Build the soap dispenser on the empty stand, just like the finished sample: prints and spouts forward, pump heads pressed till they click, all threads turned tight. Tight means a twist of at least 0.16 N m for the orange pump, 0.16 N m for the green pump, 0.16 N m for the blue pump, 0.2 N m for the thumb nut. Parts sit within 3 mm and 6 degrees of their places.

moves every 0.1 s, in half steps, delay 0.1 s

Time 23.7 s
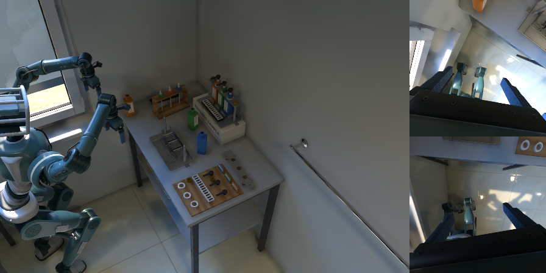C546 R396830574500600501572500431110e376796505 L358827644500600500573500431110e285791640

hold
R500496500 L500496500
R500488500e500486500 L500486500e500486500
R500474500e500472500 L500474500e500472500
R500462500e500462500 L500464500e500462500
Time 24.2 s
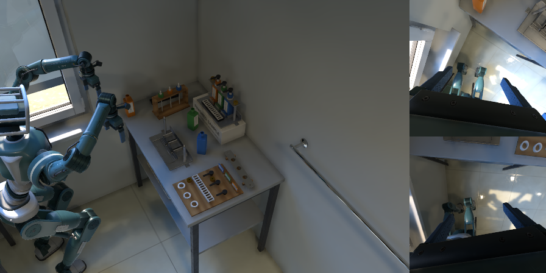C546 R396828574500600501572500431110e375794505 L358825644500600500572500431110e285790640

R500452500e498458502 L500454500e502460498
R500450500e498456502 L500450500e502460498
R500454500e498458502 L500452500e502460498
R500460500e500460500 L500460500e500460500
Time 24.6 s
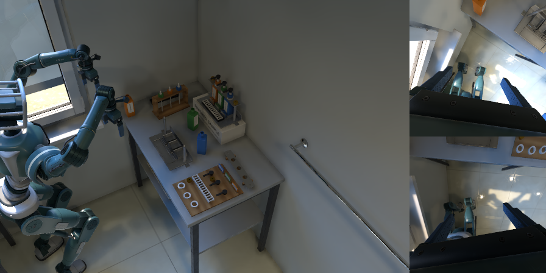C546 R396817574500600501572500431110e375783505 L358814644500600500572500431110e286779639

R500462500e500460500 L500462500e500460500
R500460500e500460500 L500460500e500460500
R500458500e500460500 L500458500e500460500
R500462500e502460500 L500462500e500460502
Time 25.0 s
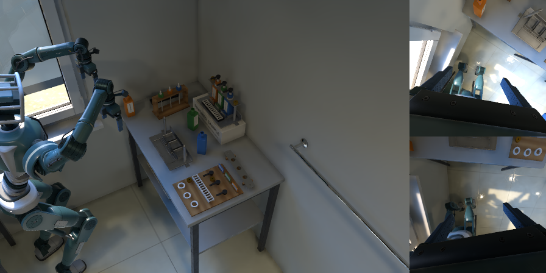C546 R396809574500600501572500431110e375777505 L358806644500600500573500431110e286773639

R500460500e500460500 L500460500e500460500
R500460500e500460500 L500460500e500460500
R500460500e500460500 L500460500e500460500
R500462500e500460500 L500462500e500460500
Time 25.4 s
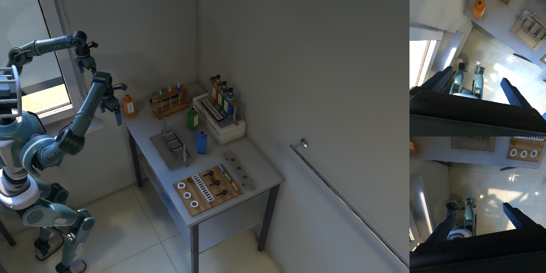C546 R396799574500600501572500431110e375766505 L358796644500600500572500431110e286762639

R500462500e500460500 L500462500e500460500
R500464500e502462500 L500464500e498460502
R500472500e504464498 L500472500e496458504
R500484500e504476498 L500484500e496470502
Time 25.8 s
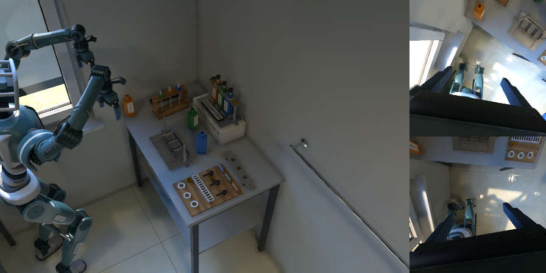C546 R396791574500600501572500431110e375757505 L358789644500600500572500431110e285753640

L500494500e498488500
hold
hold
hold
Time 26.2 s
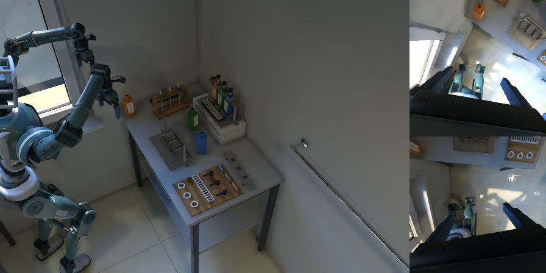C546 R396791574500600501572500431110e376756505 L358788644500600500573500431110e285751640

hold
B503498497
B508494491
B515489484
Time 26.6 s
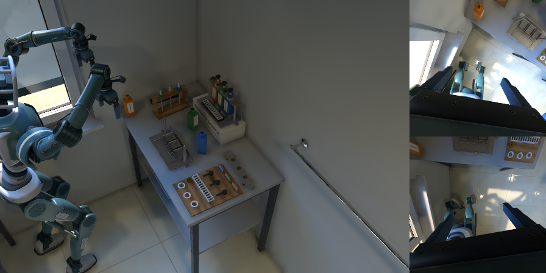C546 R397790573500600501572500431110e376756504 L359788644500600500572500431110e286751640

B521484477
B527479470
B532475464
B537471459
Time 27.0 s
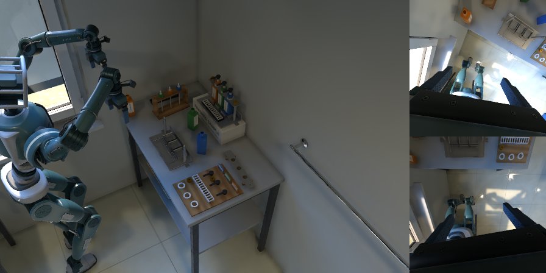C546 R412791564500600501565500424110e385756497 L381788638500600500565500424110e308751641

B541468455
B544465452
B546463448
B548462445
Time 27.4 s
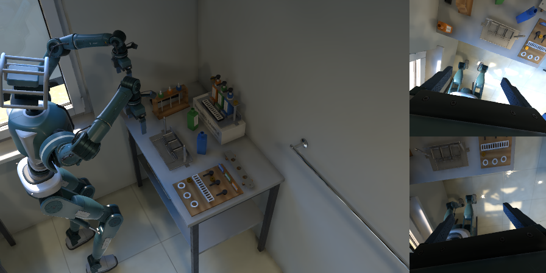C546 R435791547500600501554500416110e399756485 L415788625500600500554500416110e343751638

B549461445
B549460445
B548460445
B547462446
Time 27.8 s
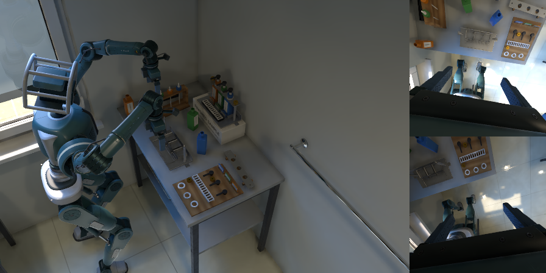C546 R458791524500600501538500408110e411756469 L451788604500600500539500408110e383751629

B545464449
B543466452
B539469456
B535473461
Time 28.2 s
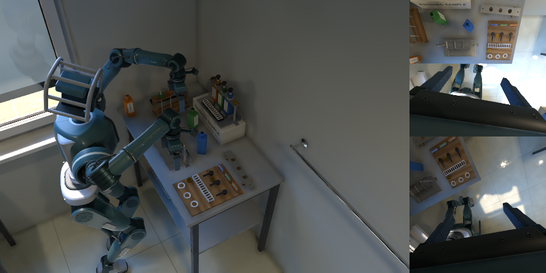C546 R473791503500600501526501403110e418756456 L476788583500600500526500403110e408751619

B530477467
B524481473
B519486479
B513491486
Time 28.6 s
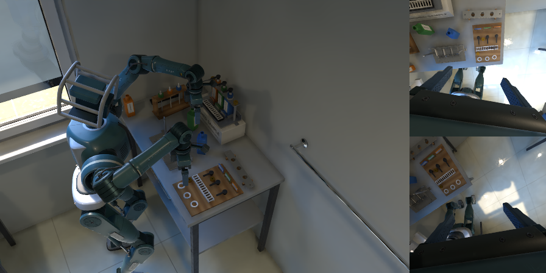C546 R482791485500600501516501401110e424756443 L494788564500600500516500401110e433751605

B506495493
hold
hold
hold
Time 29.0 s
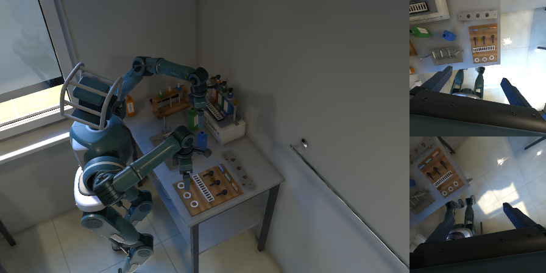C546 R483791483500600501515500401110e424756441 L495788562500600500515500401110e435751603

hold
hold
hold
L498498504500498500460
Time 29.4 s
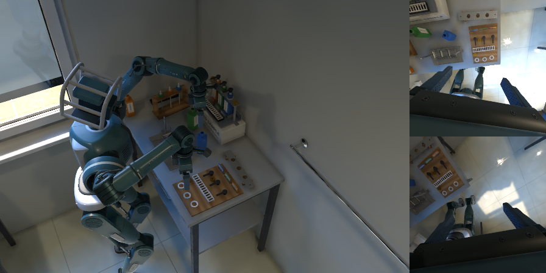C546 R483791483500600500515500401110e424756441 L495788562500600500515500401110e435751604

L492488525500486500460
L483478550500470500460
L472486583500450500500
L464500606500436500500e455480595
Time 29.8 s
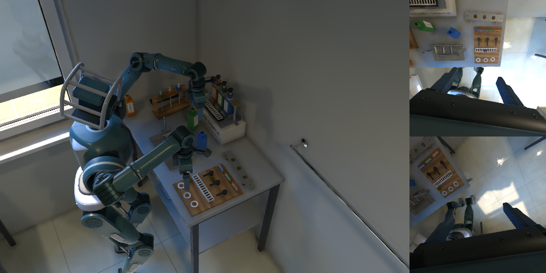C546 R483791483500600501515500401110e424756441 L493785570501600500531500405083e433749608

L463512616500432500500e456494609
L463518618500432500500e459506611
L463524614500432502500e460518608
L461528612502432502500e462530604
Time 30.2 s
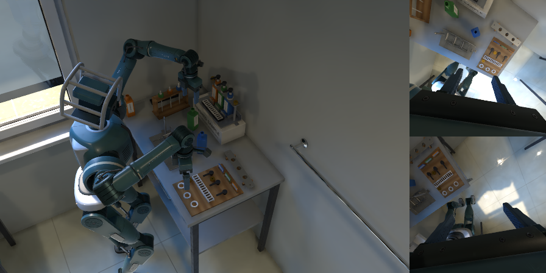C546 R483791483500600501515501401110e424756441 L485788595501600500573499432066e423747630

L463532612502432500500e459538598
L465534612500432500500e457544591
L463536612500432502500e456552587
L463540612502432502500e454554579
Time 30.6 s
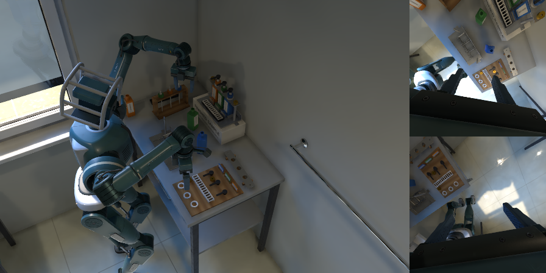C546 R483791483500600501515501401110e424756441 L477795620501600500597499477066e414755652

L465542610502434500500e453560573
L464544608500436500500e452564565
L464546608500436500500e454570559
L464548608502434502500e455570551
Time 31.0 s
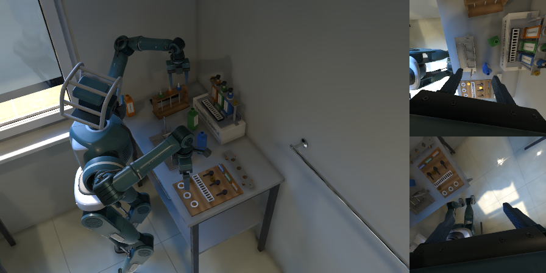C546 R483791483500600501515501401110e424756441 L468806647501600500595499533066e400772672

L466552606502436502500e458576544
L466554604500438500500e457572536
L466556604500438500500e459574530
L466560602502440500500
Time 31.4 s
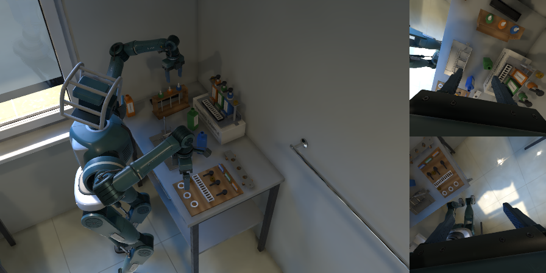C546 R483791483500600501515500401110e424756441 L462816667500600500573500569066e393785679

L468564602502440502500
L470566599502442502500
L469570595502444500500
L469574593502444500500
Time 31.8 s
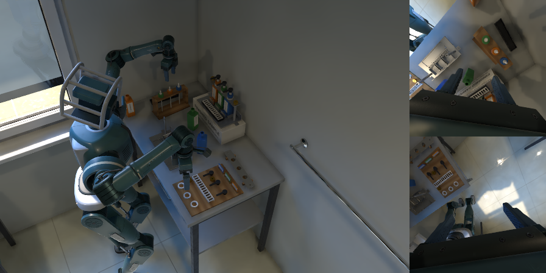C546 R483791483500600501515500401110e424756441 L454832691500600500531500595066e383802683

L471578591502446500500
L472580587502448500500
L474586583502450500500
L476592579502454498500
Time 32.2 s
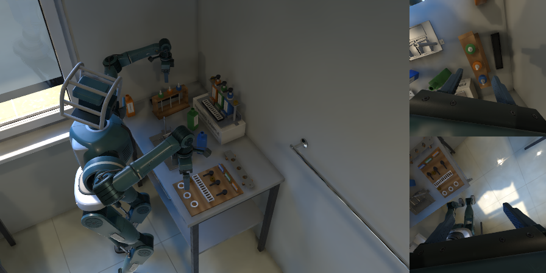C546 R483791483500600501515500401110e424756441 L448848708499600500495500600066e379808683

L477598573502460498500
L480602564500464500500
L485606554502468500500
L488608543502474498500e526502503
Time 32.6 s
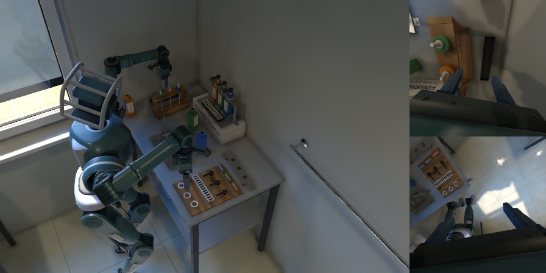C546 R483791483500600501515500401110e424756441 L442873724499600500463500593066e380809683

Re500502502 L493602531502484498500e530510501
L498590520502492498500e536510500
L501572508502496498500e532508499
L502544504502498500500e520508500
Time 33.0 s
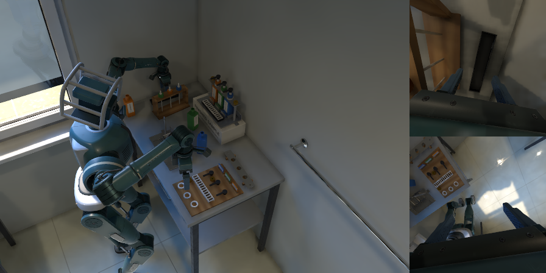C546 R483791483501600500515500401110e424756441 L441891729499600500455500589066e386810684

L504520500e512504499
L502512500e506502499
L502506500e502502500
hold
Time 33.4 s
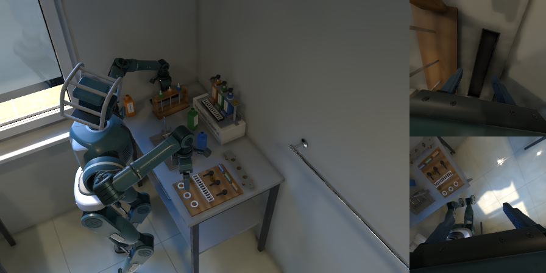C546 R483791483500600500515500401110e424756441 L441895729500600501454499589066e389811683

hold
hold
hold
L500520498498500498500
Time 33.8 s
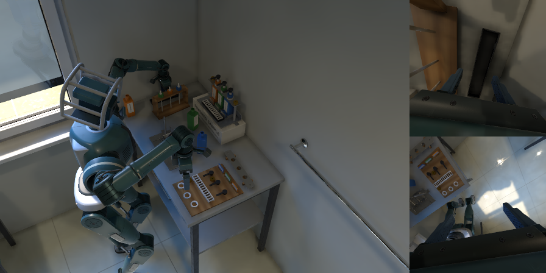C546 R483791483500600500515500401110e424757441 L441895729500600501454499589066e389812683

L500540496
L500542496
L500530498
L500514500
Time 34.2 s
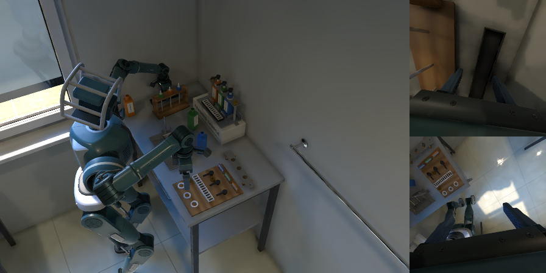C546 R483791483500600500515500401110e424757441 L441903728500600500454500589066e392813683

L500504500
hold
L500500500500502500469
hold
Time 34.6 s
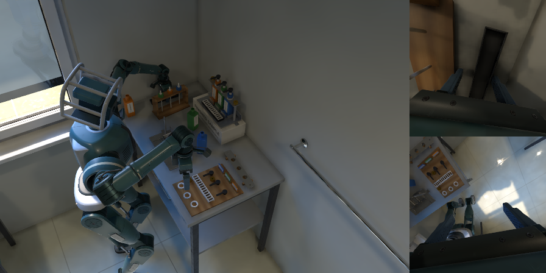C546 R483791483500600500515500401110e424757441 L441904728500600500454500589065e392814683

hold
hold
hold
hold
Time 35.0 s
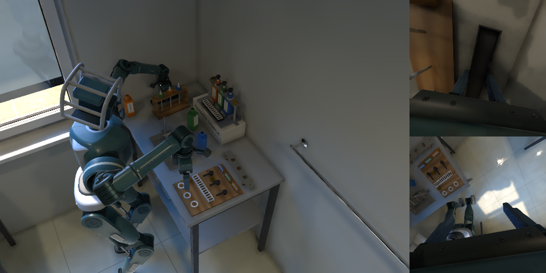C546 R483791483500600500515500401110e424757441 L441904728500600500455500589039e392814683

hold
hold
L500470500
L500436498
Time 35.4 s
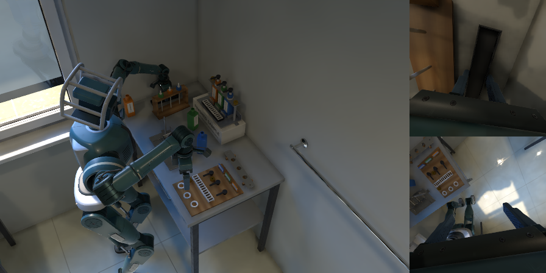C546 R483791483500600500515500401110e424757441 L441903728500600500455500589039e392814683

L497406494500504500500
L497390488500508500500
L494384480500514500500
L493382473498520500500
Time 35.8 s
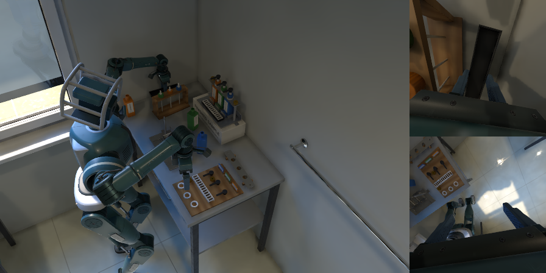C546 R483791483500600500515500401110e424757441 L441882727501600500459500591039e382811683

L490386465498528502500
L490394457500536502500
L490420455500536502500
L490448461498530502500
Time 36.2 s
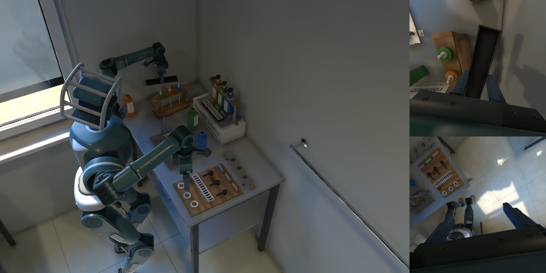C546 R483791483500600500515500401110e424757441 L439858719501600501480499598039e373813683

L494476477498518500500
L499492490498508500500
L500500498
hold
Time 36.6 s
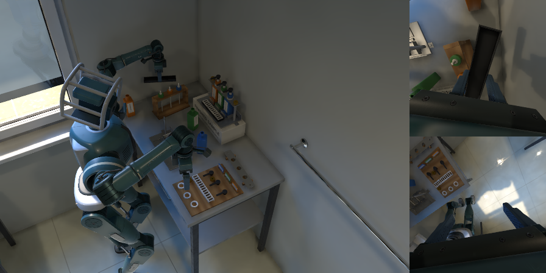C546 R483791483500600500515500401110e424757441 L437853714501600500491500600039e371814682

hold
B500498500
B501493500
B502488500
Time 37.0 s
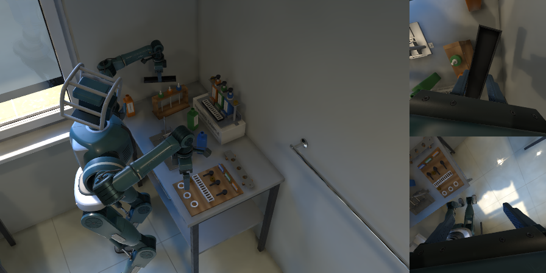C546 R483791483500600500515500401110e424757441 L437854714501600500491500600039e371814682

B503483500
B504479501
B505475501
B505471500
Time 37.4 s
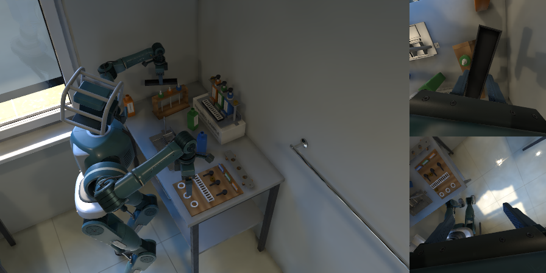C546 R486791475500600500515500401110e427757435 L440853706501600500491500600039e373814675

B506468500
B506466501
B507464501
B507463500
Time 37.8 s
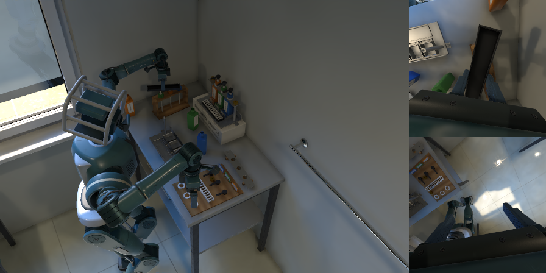C546 R491791460500600500515500401110e433757418 L445853691500600500491500600039e379814658

B507463500
B506464501
B506465501
B506466500
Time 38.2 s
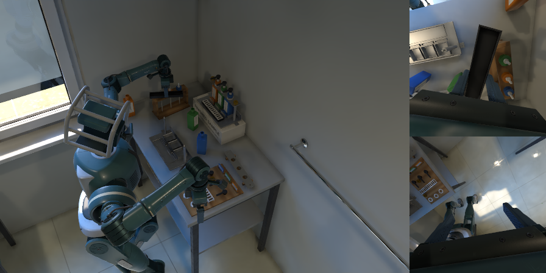C546 R496791446500600501515500401110e437757406 L450853677500600500491500600039e383814647

B506469500
B505472500
B505475501
B504479501
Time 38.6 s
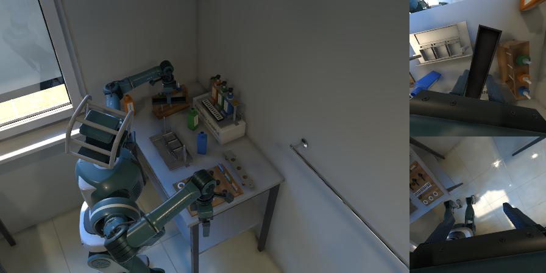C546 R501791434500600501515500401110e442757393 L454853665500600500491500600039e387814634

B503484500
B502489500
B501494500
hold
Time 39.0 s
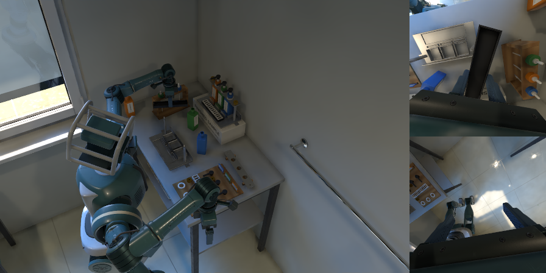C546 R503791427500600501515501401110e445757386 L456853658500600500491500600039e390814626

hold
L496498482500514500500
L492500461500530500500
L486522437500548500500
